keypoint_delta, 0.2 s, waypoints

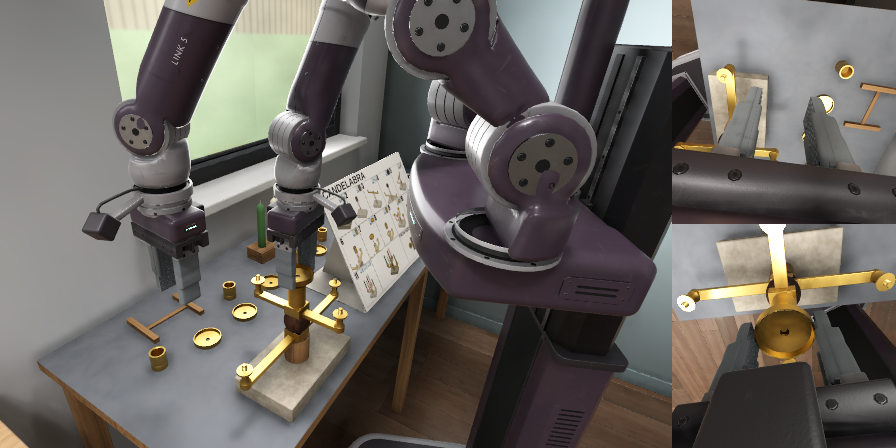R -47 360 546, 0 100 0, 43 0 90, 53. L -205 330 451, 0 100 0, -82 0 58, 40. Base. Camera 582, 2 44 90, 100 -5 0

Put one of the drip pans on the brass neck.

R499507500505500510496500491 L500500500499500500499500500 B500500500
